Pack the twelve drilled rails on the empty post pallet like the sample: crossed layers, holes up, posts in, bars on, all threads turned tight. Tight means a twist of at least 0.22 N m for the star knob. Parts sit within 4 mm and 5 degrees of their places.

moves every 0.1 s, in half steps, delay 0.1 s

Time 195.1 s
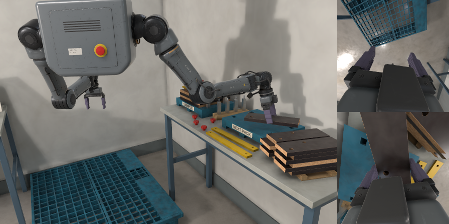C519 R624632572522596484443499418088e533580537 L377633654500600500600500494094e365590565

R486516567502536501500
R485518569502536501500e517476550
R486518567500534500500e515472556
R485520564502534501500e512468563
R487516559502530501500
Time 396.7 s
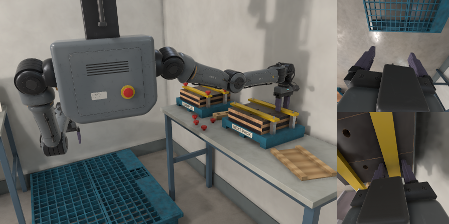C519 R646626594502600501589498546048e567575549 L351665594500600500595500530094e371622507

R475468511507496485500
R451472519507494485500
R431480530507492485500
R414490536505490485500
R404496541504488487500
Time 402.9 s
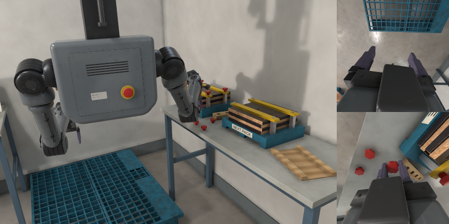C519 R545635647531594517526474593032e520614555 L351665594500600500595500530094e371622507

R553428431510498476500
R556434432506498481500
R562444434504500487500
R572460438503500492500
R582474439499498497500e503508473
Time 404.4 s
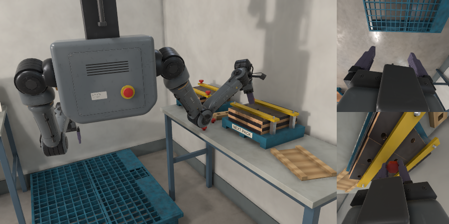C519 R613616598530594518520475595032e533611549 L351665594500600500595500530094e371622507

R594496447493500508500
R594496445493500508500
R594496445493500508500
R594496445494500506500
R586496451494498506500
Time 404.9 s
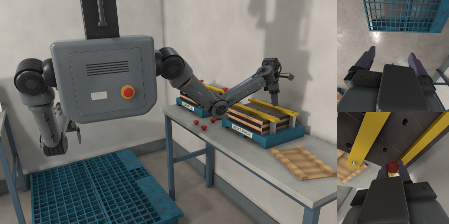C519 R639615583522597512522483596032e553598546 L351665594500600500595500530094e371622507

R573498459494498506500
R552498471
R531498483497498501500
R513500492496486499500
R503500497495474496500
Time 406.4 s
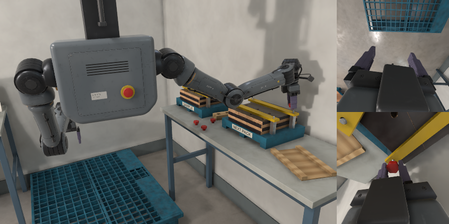C519 R653618576518598509508489599032e565587539 L351665594500600500595500530094e371622507

R506512500501500498500
R504510499
R502508501
R502504501
R504502501
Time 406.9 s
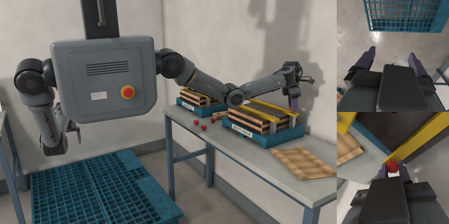C519 R654620576519598509508489599032e565587538 L351665594500600500595500530094e371622507

R505504504
R505506504499500502500
R502506501494500511500
R500504500489500520500
R501506503488500523500
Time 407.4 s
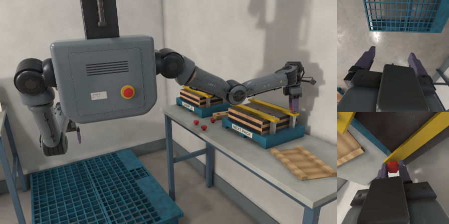C519 R655621577511599505508494599032e569579539 L351665594500600500595500530094e371622507

R500504500490500522500
R498504499494500513500
hold
hold
hold
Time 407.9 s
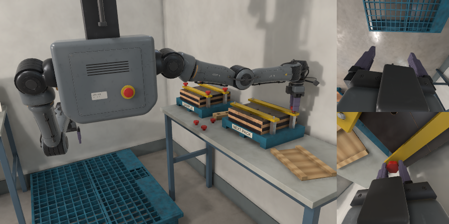C519 R655622577501600500509500600032e574567540 L351665594500600500595500530094e371622507

R497504497499546502500
R497504497499590502500
R496504499499604502500
R496504501499606502500
R496504501499608502500
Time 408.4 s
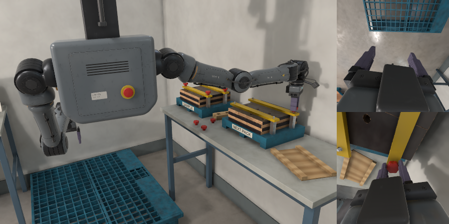C519 R655622577501600500573500568032e572571542 L351665594500600500595500530094e371622507

R496504501501608503500
R496504501501608503500
R496504501502608501500
R496504501500606500500
R497504501501606503500e502470518
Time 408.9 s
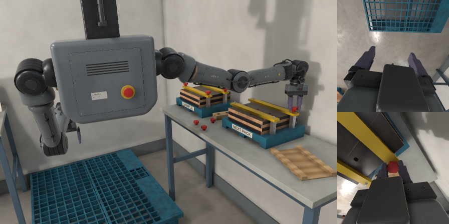C519 R655622577501600499596499473032e570571545 L351665594500600500595500530094e371622507

R497504501501608503500
R497504501502608501500
R497504503502606501500
R497504503502606501500
R497504503502606501500
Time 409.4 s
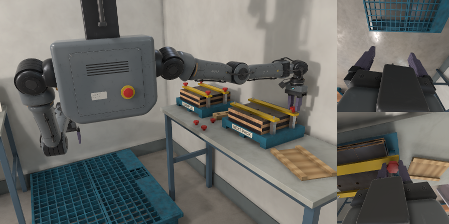C519 R655622577500600499528499404032e572562549 L351665594500600500595500530094e371622507

R499504504502608501500
R499504502502608501500
R499504502503606499500e500502500
R499504502503606499500
R499504502503608499500e497506501
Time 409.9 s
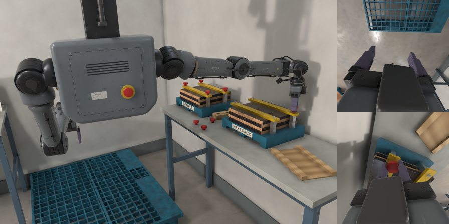C519 R655622576500600500433500426032e572558550 L351665594500600500595500530094e371622507

R501504504501608498500
R501504503501606498500e500504500
R501504503501606498500e497506501
R501504503501606498500e500504500
R502504501501608498500e497506501
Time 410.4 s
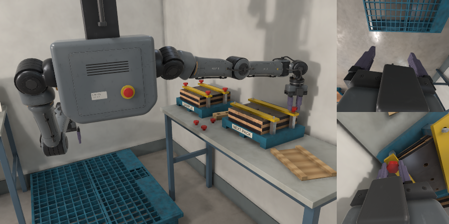C519 R655622577500600500402500517032e572558550 L351665594500600500595500530094e371622507

R502504501501608498500
R502504501498606499500e498506499
R502504501498606499500
R500504500499606497500
R500504500498600499500e500502500
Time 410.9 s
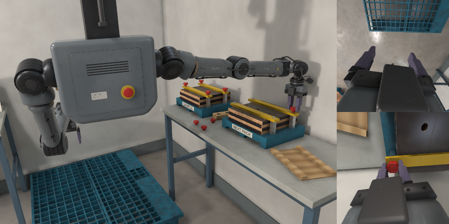C519 R655622577500600500463500593032e572557550 L351665594500600500595500530094e371622507

R500504500498562499500
R498504499498522499500
hold
hold
R498504499498500499511
hold
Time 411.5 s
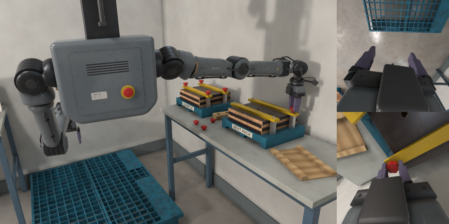C519 R655622577500600500490500600032e572558550 L351665594500600500595500530094e371622507

hold
hold
R502500501500492500500
R502498501500452500500
R503498499500412500500
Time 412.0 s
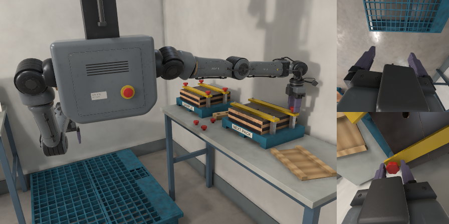C519 R655622577500600500475500597043e572558549 L351665594500600500595500530094e371622507

R500500500500394500500
R500500500500390500500
R500500500500390500500e495536490
R500500500502392501500
R498502499502392501500
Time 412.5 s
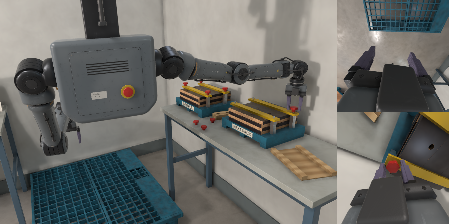C519 R655622577500600500404500528043e571566547 L351665594500600500595500530094e371622507

R500500500500392500500
R500500500500392500500
R500500500500390500500
R500500500500390500500
R500500500502392501500
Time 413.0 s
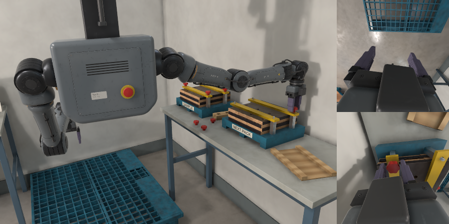C519 R655622577500600500428500431043e571572544 L351665594500600500595500530094e371622507

R500500500502392501500
R500500500500392500500
R500500500500392500500
R500500500500392500500e516472489
R500500500500392500500
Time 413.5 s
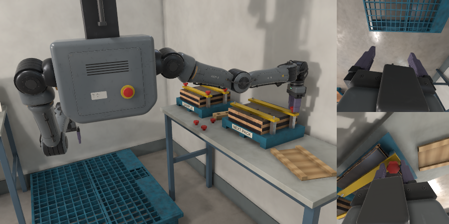C519 R655622577500600500524500403043e573569541 L351665594500600500595500530094e371622507

R500498500501392503500
R500500500501392503500
R500498500500392500500
R500500500500392500500e503486499
R500500500500392500500e499504502
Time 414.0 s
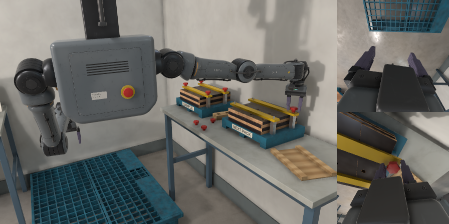C519 R655622577500600500596500472043e576559539 L351665594500600500595500530094e371622507

R500502500500390500500e499506502
R500500500500390500500e500500500
R500500500500392500500e501498498
R502500501500392500500e499504502
R500500500500390500500e500502500
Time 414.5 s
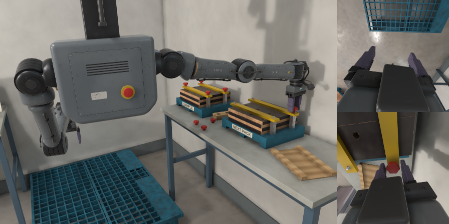C519 R655622577500600499573500569043e576560539 L351665594500600500595500530094e371622507

R500500500502390501500e501498498
R500500500500390500500e500500500
R500500500500390500500e499504502
R500500500500392500500
R500500500500400500500e501498498
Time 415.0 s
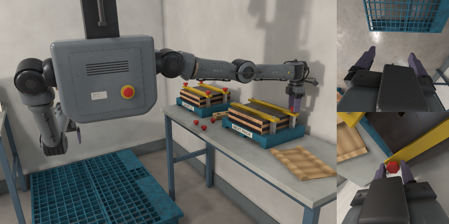C519 R655622577500600500476500597043e576559539 L350665594500600500595500530094e371622507

R503498499500438500500
R500502500500478500500
hold
R500500500500500500480
hold
hold
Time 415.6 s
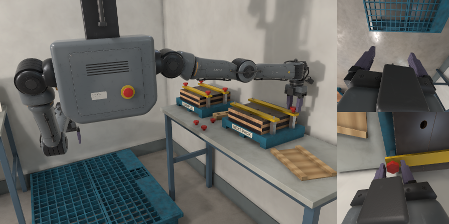C519 R655622577500600500450500587043e576559539 L351665594500600500595500530094e371622507

hold
hold
hold
R500500500500508500490
R500500500500548500490e495522503
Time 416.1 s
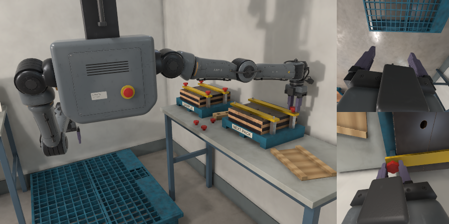C519 R655622577500600500452500588032e576559539 L351665594500600500595500530094e371622507

R500500500500588500500
R500500500500604500500
R500500500500608500500
R500502500500610500500
R500502500500610500500
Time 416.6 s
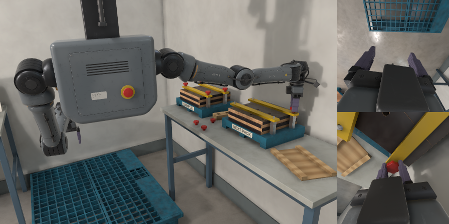C519 R655622577500600500544500590032e573569541 L351665594500600500595500530094e371622507

R499500502500608500500
R499502502500608500500
R499502502500608500500
R499502502500608500500
R499502502500608500500
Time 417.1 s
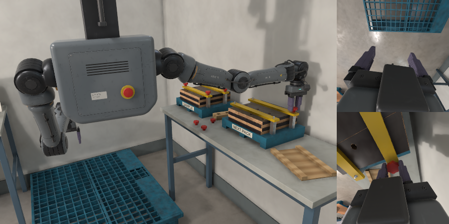C519 R655622577500600500600500507032e571571544 L351665594500600500595500530094e371622507

R499502502500608500500
R500502500500608500500
R500502500500608500500e502468518
R499502502500610500500
R499502502500608500500
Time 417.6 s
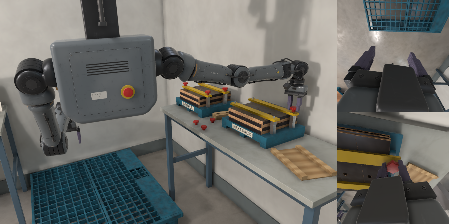C519 R655622577500600500556500417032e571565548 L351665594500600500595500530094e371622507

R500502500501608498500
R500502500503610499500
R500502500502608501500
R502502501500608500500e503494499
R500502500500608500500
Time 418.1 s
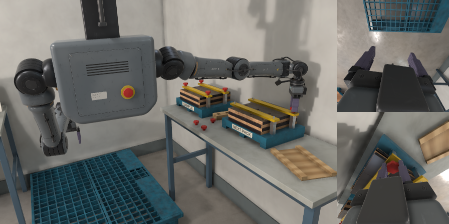C519 R655622577500600500456500410032e572559549 L351665594500600500595500530094e371622507

R500502500500610500500e500498500
R500502500500610500500
R500502500500608500500e497500501
R500502500500608500500e498506499
R500502500500610500500
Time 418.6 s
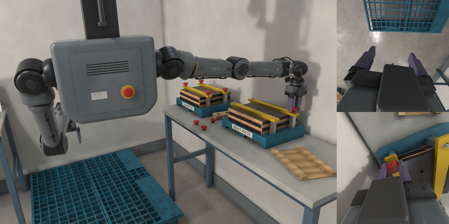C519 R655622577500600500400500492032e572559549 L351665594500600500595500530094e371622507

R500502500500610500500e500502500
R500502500500610500500
R500502500500608500500e501504498
R500502500500608500500
R498502499500608500500
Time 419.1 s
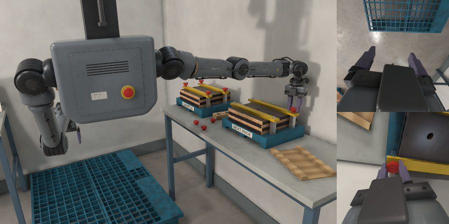C519 R655623577500600500443500582032e572558549 L351665594500600500595500530094e371622507

R498502499500602500500e500504500
R500502500500564500500
R500502500500522500500
hold
hold
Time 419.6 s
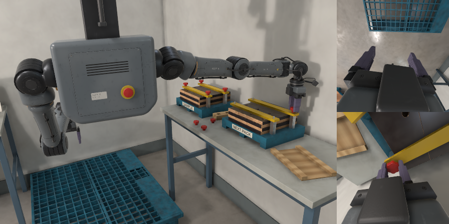C519 R655623577500600500490500599032e572558550 L351665594500600500595500530094e371622507

R497502501500498500511
hold
R500502500
hold
hold
hold
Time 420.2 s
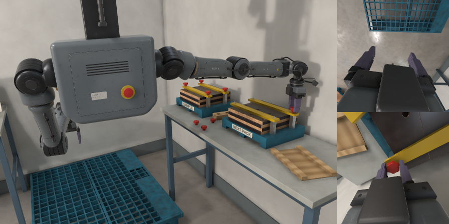C519 R655623577500600500489500599043e572558550 L351665594500600500595500530094e371622507

R500498500500476500500e499512497
R500498500500430500500
R500500500500400500500
R500500500500392500500
R500500500500392500500e498534489
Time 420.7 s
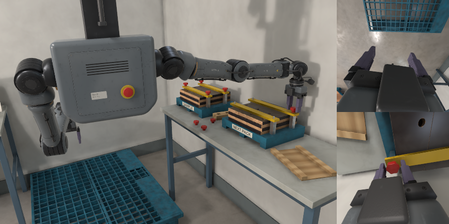C519 R655623577500600500438501579043e571563549 L351665594500600500595500530094e371622507

R500502500500390500500
R500500500500390500500
R500500500502392501500
R500500500502392501500
R500500500500392500500
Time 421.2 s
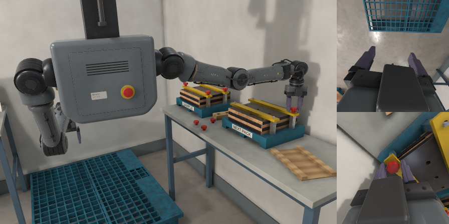C519 R655623577500600500401500485043e570571545 L351665594500600500595500530094e371622507

R500500500500392500500
R500500500500392500500
R500500500500392500500
R500500500499392502500
R500500500499392502500e515470486
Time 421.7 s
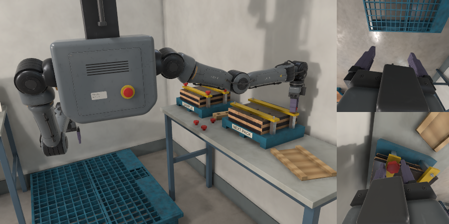C519 R655623577500600500463500407043e572571542 L351665594500600500595500530094e371622507

R502500501502392501500
R501500498502392501500
R500498500500392500500
R499500502500392500500
R500500500500392500500e508472496
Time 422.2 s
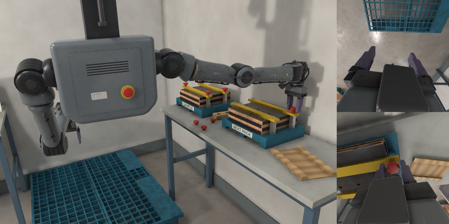C519 R655623577500600500562500422043e576561539 L351665594500600500595500530094e371622507

R498500499499392502500e501492498
R498500499499390502500e499500502
R500500500500390500500e500500500
R502500501500392500500e499502502
R502500501500392500500e499502502
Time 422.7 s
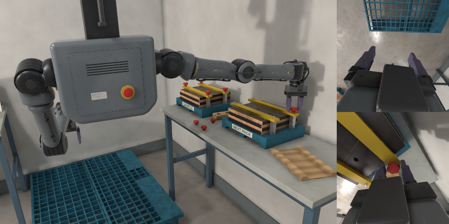C519 R655623577500600500599500514043e576560539 L351665594500600500595500530094e371622507

R500500500502390501500e501502498
R500500500500390500500e501498498
R500500500500390500500e500500500
R500500500500392500500e499504502
R500500500500392500500e500500500
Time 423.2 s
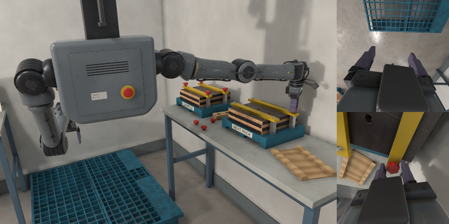C519 R655623577500600500537500593043e576560539 L351665594500600500595500530094e371622507

R500500500500390500500e501496498
R502500501500390500500e501494498
R500500500500416500500e500502500
R500500500500460500500
hold
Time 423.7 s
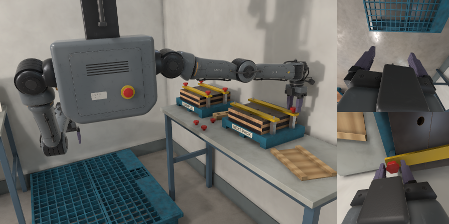C519 R655623577500600500450500587043e576560539 L351665594500600500595500530094e371622507

hold
R500500500500500500480
hold
hold
hold
hold
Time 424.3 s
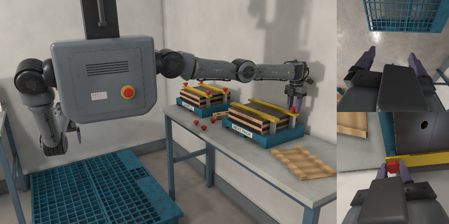C519 R655623577500600500449501586033e576559539 L351665594500600500595500530094e371622507

hold
R500500500500526500490
R500500500500570500500
R500500500500600500500e488540504
R500500500500608500500
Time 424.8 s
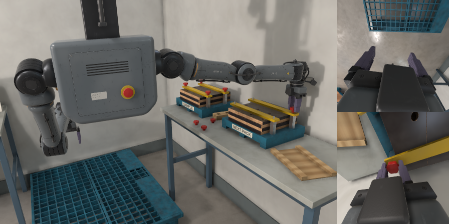C519 R655623577500600500492500600033e575564540 L351665594500600500595500530094e371622507

R500500500500608500500
R500500500500610500500
R500500500500608500500
R499500502500608500500
R499500502500608500500
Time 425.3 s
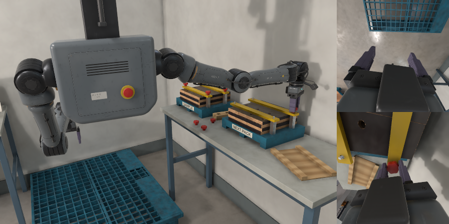C519 R655623577500600500583500556033e571572542 L351665594500600500595500530094e371622507

R499500502500608500500
R499500502500608500500
R500500500500608500500
R500500500500608500500
R499500502500608500500
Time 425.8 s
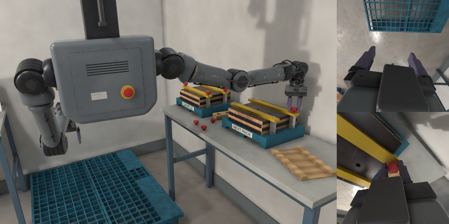C519 R655623577500600500590500457033e571570545 L351665594500600500595500530094e371622507

R499500502500608500500e504460520
R500500500502610501500
R500500500502610501500
R499500502500608500500
R499500502500608500500
